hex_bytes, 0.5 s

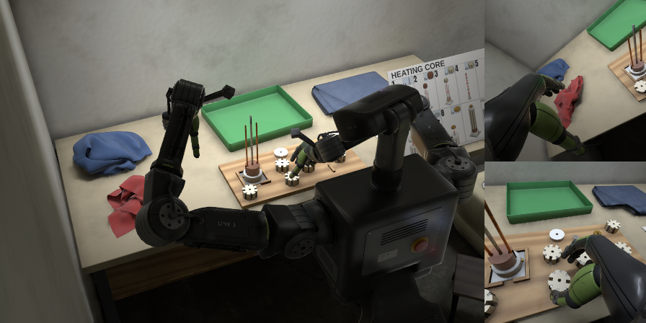R 115 1103 1376, -49 86 10, 20 0 98, 58, tips 15 10 124, 24 84 126, 6 84 126, -10 40 66, -22 39 59. L -171 853 1185, 0 100 0, 37 0 -93, 96, tips 15 12 123, 21 -106 124, 4 -106 125, -13 -107 122, -28 -104 102. Base. Camera 1180, -3 62 79, 100 4 0

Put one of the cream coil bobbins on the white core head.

7587E595480080080064B800800800800800800800800800800800800800800800800800800800800800000800800800800800800800800800800800800800800800800800800
